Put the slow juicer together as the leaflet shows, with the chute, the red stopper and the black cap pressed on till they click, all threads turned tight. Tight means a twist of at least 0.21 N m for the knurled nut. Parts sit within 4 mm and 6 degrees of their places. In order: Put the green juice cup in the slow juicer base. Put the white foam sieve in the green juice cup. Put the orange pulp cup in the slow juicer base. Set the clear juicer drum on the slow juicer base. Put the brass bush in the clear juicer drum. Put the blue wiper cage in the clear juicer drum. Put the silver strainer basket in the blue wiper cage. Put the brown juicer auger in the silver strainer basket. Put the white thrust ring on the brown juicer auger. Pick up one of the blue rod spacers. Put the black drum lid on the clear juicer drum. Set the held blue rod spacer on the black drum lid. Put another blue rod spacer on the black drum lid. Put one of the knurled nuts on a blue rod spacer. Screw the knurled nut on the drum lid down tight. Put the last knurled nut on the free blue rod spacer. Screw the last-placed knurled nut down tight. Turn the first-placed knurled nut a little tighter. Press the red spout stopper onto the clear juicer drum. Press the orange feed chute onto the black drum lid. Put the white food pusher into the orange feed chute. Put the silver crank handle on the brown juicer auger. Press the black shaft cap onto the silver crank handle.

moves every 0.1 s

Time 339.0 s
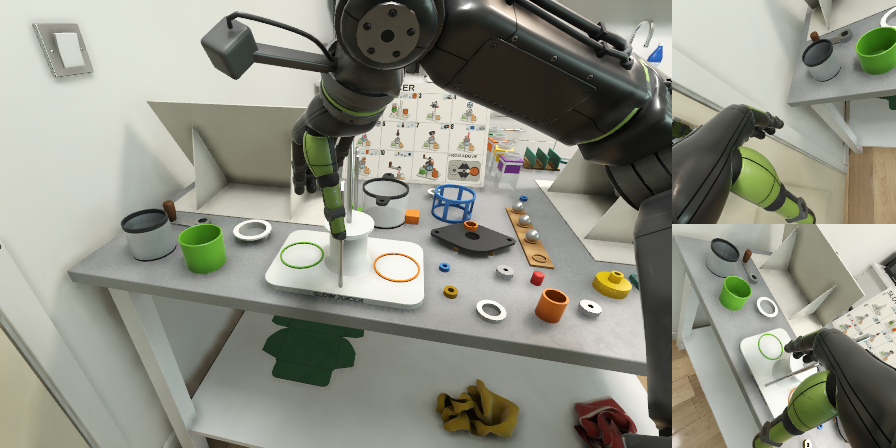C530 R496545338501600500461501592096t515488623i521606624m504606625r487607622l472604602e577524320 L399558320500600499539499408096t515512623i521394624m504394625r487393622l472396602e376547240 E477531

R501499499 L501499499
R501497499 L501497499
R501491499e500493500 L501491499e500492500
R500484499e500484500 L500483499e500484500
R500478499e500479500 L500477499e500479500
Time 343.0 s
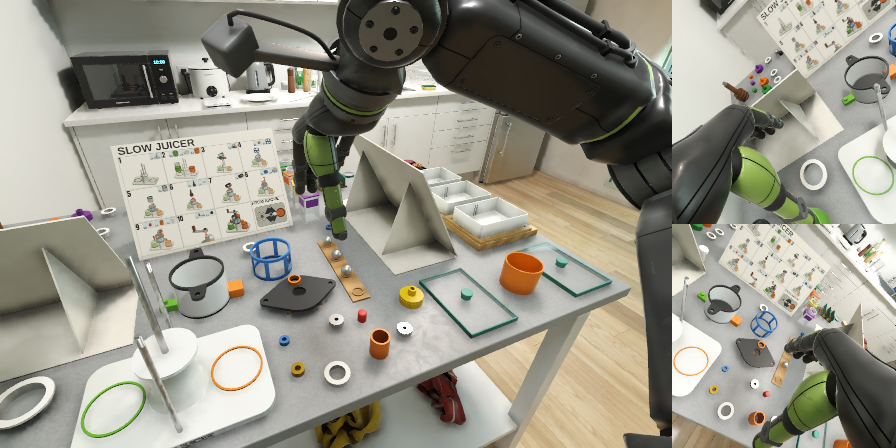C531 R496545337501600500461501592096t515488623i521606624m504606625r487607622l472604602e578523320 L400557319500600499539499408096t515512623i521394624m504394625r487393622l472396602e376547239 E477531

hold
hold
hold
hold
hold
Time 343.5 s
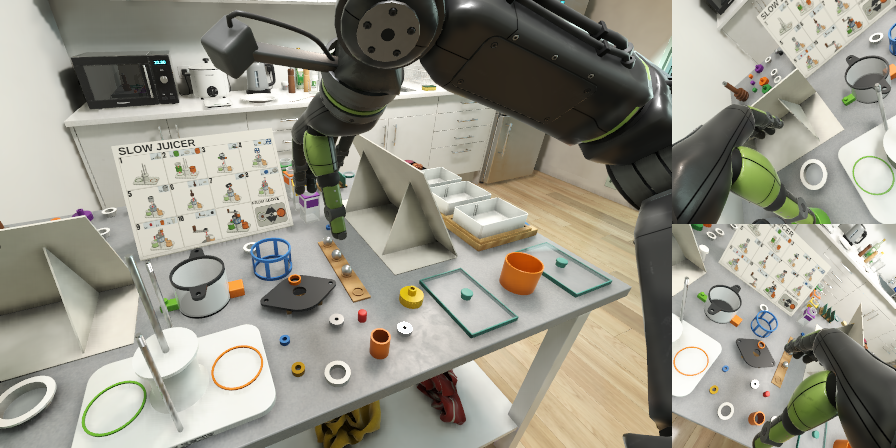C531 R496545338501600499461501592096t515488623i521606624m504606625r487607622l472604602e577524320 L400558320500600499539499408096t515512623i521394624m504394625r487393622l472396602e376547239 E477531

hold
E507503
E529513
E558527
E579537
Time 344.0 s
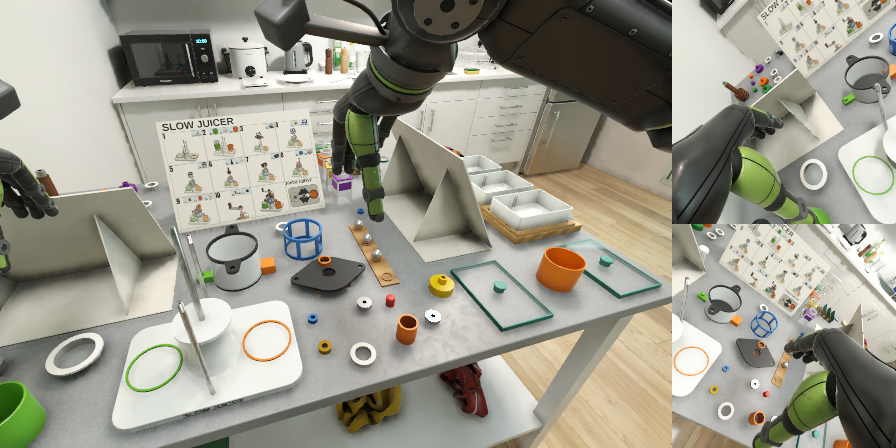C533 R507544338501600500470501596096t515488623i521606624m504606625r487607622l472604602e586523312 L409556330500600499529499404096t515512623i521394624m504394625r487393622l472396602e378546252 E483534

E580537
E558526
hold
hold
hold
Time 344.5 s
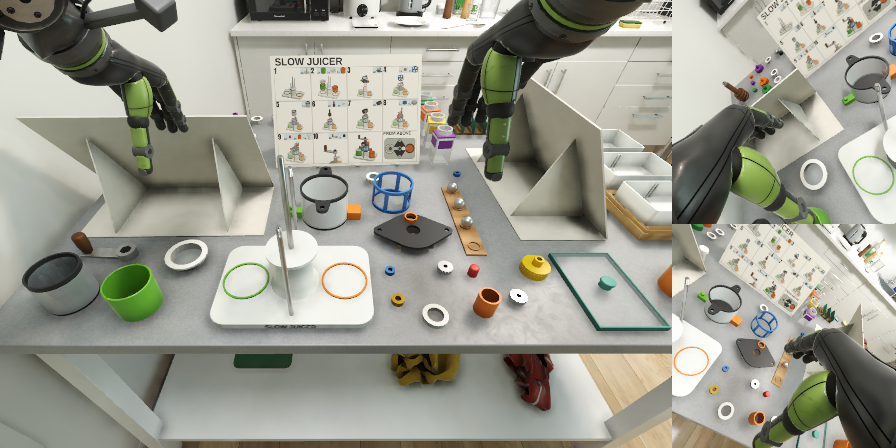C541 R538541333500600499499501600096t515488623i521606624m504606625r487607622l472604602e607520286 L442554353499600499500499400096t515512623i521394624m504394625r487393622l472396602e390543288 E500541

hold
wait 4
Li501500500r500516501l500505502
Li502500500m501500500r500543492l502529507
Li502500500m502500500r502562465l506558491
Lr503547448l507558463
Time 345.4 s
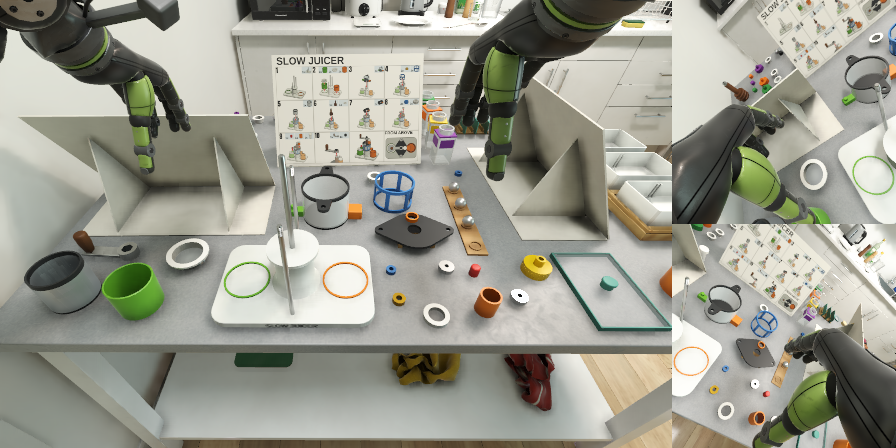C541 R539541333500600499499501600096t515488623i521606624m504606625r487607622l472604602e607520285 L443554354499600499500499400096t515512623i523395624m505394625r488440611l474429608e390543288 E500541

Ll505531455
Lr501503481l501507468
Ll500500490
L500500499t500497501i501503501m500503500r500499496l500500495
L496504498500504499500t500493502i500506502
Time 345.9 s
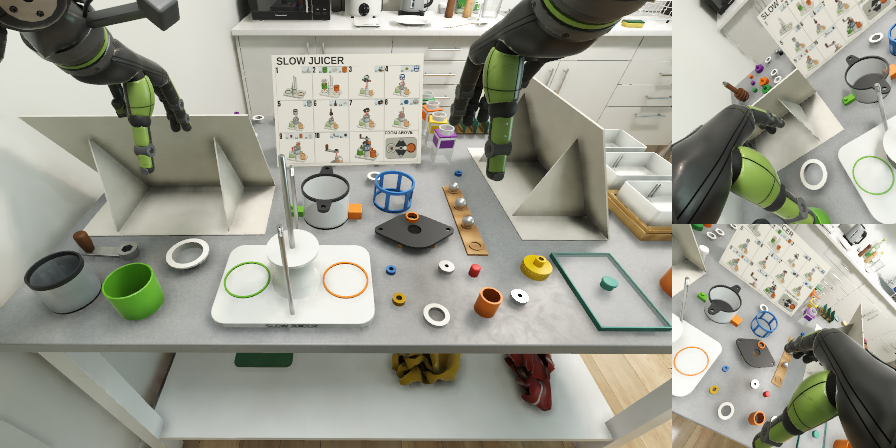C541 R539541333500600499499501600096t515488623i521606624m504606625r487607622l472604602e607520285 L443554354499600499500499400096t515512623i523395624m506394625r490460569l479462562e390543288 E500541

L491511496499509498500t500498501i500502501l500499498
L485517494498513497500
L482521492498516496500
L481522492498518496500
L481523492497518496500
